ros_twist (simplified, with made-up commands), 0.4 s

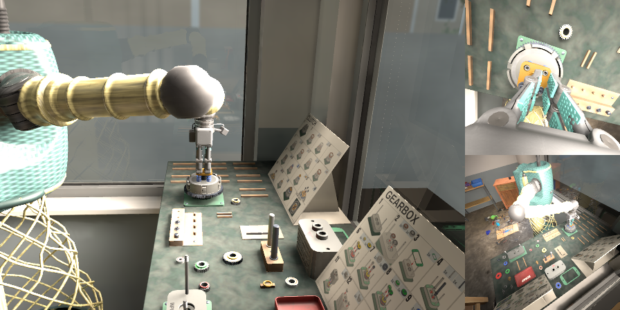R 577 -283 126, -1 0 -100, -47 -88 1, 14. Base. Camera -70 -1436 640, 52 79 -33, 84 -54 3

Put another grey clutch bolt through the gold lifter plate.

twist: {linear: {x: 0.001, y: 0.000, z: 0.014}, angular: {x: 0.00, y: 0.00, z: 0.00}}
gripper: {position: 0.023}
cmd_vel: {linear: {x: 0.000, y: 0.000}, angular: {z: 0.000}}
